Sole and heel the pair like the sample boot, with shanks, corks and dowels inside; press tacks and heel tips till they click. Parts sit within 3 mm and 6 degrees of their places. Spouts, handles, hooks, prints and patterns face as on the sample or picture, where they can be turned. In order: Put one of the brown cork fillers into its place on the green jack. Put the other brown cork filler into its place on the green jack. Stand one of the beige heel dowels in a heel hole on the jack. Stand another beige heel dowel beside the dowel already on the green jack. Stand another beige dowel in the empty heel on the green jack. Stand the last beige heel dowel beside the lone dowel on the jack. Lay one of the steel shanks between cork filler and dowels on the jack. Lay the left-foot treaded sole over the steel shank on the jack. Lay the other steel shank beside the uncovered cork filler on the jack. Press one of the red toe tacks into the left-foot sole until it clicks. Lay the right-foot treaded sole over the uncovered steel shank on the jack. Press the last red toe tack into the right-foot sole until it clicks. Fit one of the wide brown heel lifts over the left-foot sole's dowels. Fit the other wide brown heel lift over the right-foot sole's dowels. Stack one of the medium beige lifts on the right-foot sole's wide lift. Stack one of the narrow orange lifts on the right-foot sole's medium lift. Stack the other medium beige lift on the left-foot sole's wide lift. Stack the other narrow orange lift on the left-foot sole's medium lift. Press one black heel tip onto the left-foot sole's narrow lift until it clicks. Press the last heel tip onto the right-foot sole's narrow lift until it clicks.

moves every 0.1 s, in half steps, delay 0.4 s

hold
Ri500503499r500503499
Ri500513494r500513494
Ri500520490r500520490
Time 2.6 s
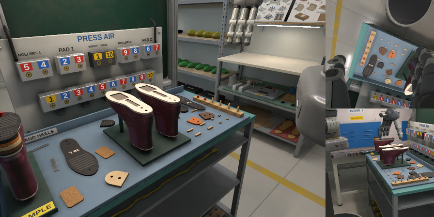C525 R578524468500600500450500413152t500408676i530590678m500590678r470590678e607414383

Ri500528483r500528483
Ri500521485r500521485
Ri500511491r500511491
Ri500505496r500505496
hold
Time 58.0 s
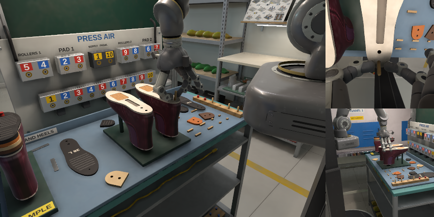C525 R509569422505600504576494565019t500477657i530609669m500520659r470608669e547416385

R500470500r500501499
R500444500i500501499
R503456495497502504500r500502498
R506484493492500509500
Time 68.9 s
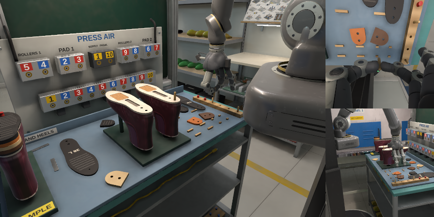C525 R552579466504600504576494565001t500487657i530594676m500511659r470595676e556426415

R421458439e496480442
R423460439e501484447
R423462439e501486453
R423466439e500490461
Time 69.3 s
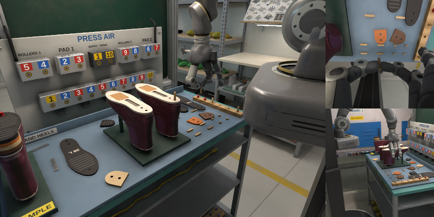C525 R535569452505600504576494564001t500487657i530594676m500511659r470595676e552419400

R427474440
R439490449
R455506460
R473518474
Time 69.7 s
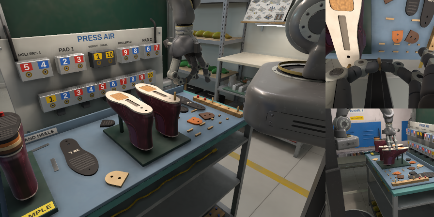C525 R517560438505600504576494564001t500487657i530594676m500511659r470595676e552415387

R488522487
R498518498
hold
hold
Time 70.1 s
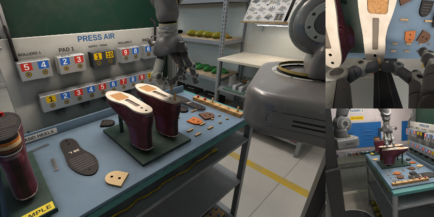C525 R505559428505600504576494565001t500487657i530594676m500511659r470595676e550415382

hold
R498500500
R498502498500500498500
R498504498
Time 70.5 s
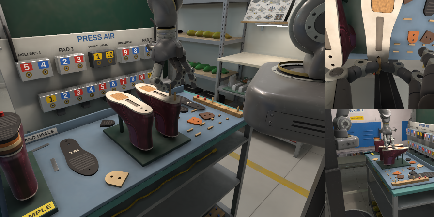C525 R504562427505600504576494565001t500487657i530594676m500511659r470595676e547416383

R498508498
R500508500
R500508500
R500508500
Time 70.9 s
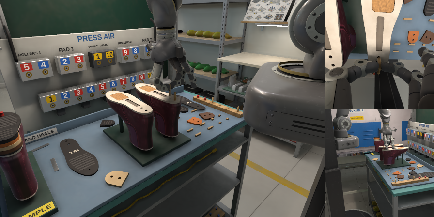C525 R504563427505600504576493565001t500487657i530594676m500511659r470595676e546416383

R500510500
R500508500
R500500500
hold
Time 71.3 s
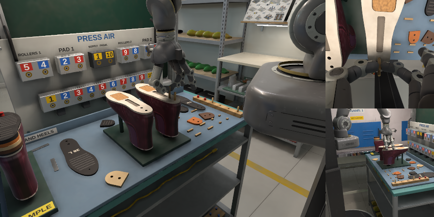C525 R504565427505600504576493565001t500487657i530594676m500511659r470595676e545417383

R500500500
hold
hold
hold
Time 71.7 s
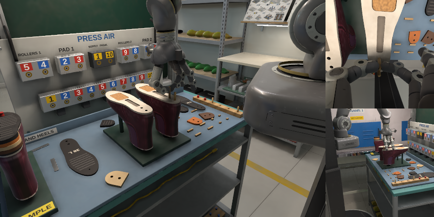C525 R504565427505600504576493565001t500487657i530594676m500511659r470595676e544417384

R500506500
R500512500
R500516500
R500518500
R500518500
R500516500
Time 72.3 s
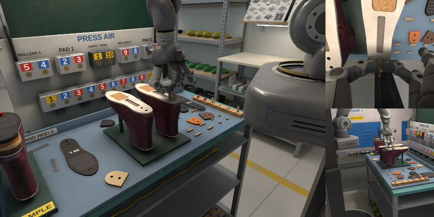C525 R504565427505600504576493565002t500487656i530594676m500511658r470595676e544417384

R502512500
hold
hold
hold
